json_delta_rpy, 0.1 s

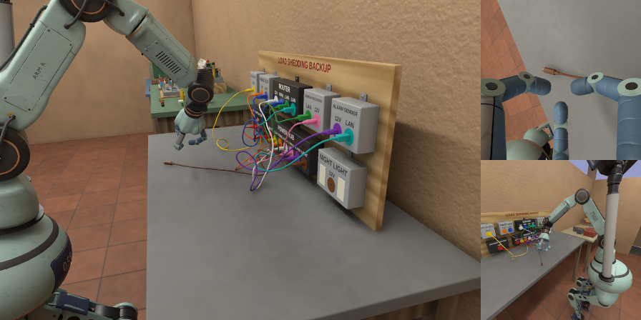R 378 293 90, -23 55 -80, 37 -72 -59, 27, tips 0 -21 133, 18 11 133, -19 11 133. Base. Camera 315 -786 424, 22 91 -35, 97 -25 -4

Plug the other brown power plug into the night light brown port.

{"arm": {"position": {"x": -4.7, "y": 3.7, "z": -6.0}, "rotation": {"roll": 0.7, "pitch": 0.4, "yaw": 5.2}}}
